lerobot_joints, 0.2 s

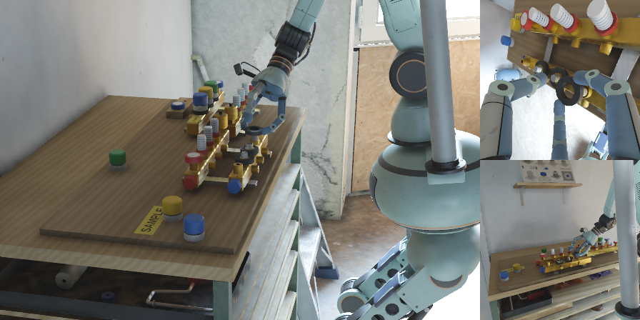R joints 4 4 142 83 47 33, 336 151 114, 26 69 -67, -22 -63 -74, 44, tips 0 -28 147, 27 14 147, -27 15 147. Torso joints 243. Base. Camera 3 1830 700, 20 -91 -37, -98 -21 0
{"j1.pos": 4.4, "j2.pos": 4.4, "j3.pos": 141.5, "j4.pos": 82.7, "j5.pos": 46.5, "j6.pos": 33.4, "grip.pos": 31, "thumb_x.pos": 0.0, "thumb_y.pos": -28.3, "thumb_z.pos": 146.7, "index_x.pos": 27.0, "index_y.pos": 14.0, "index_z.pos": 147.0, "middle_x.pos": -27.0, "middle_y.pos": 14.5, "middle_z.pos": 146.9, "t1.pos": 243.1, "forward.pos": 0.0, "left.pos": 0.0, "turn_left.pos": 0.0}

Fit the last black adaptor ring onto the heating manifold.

{"j1.pos": 5.3, "j2.pos": 5.3, "j3.pos": 142.0, "j4.pos": 83.6, "j5.pos": 46.7, "j6.pos": 31.5, "grip.pos": 20, "thumb_x.pos": 0.0, "thumb_y.pos": -28.2, "thumb_z.pos": 146.2, "index_x.pos": 16.7, "index_y.pos": 12.6, "index_z.pos": 144.1, "middle_x.pos": -16.5, "middle_y.pos": 12.6, "middle_z.pos": 144.0, "t1.pos": 243.1, "forward.pos": -0.1, "left.pos": 0.0, "turn_left.pos": 0.0}
